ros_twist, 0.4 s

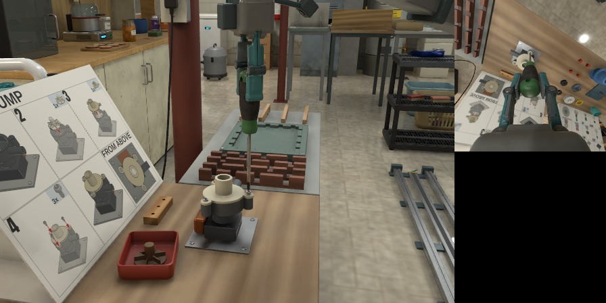R 784 383 267, 0 0 -100, -50 87 0, 32. Base. Camera 678 1035 407, 20 -92 -35, -98 -21 0

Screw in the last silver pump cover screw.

twist: {linear: {x: -0.001, y: 0.001, z: 0.002}, angular: {x: 0.00, y: 0.00, z: 2.24}}
gripper: {position: 0.000}
cmd_vel: {linear: {x: 0.000, y: 0.000}, angular: {z: 0.000}}
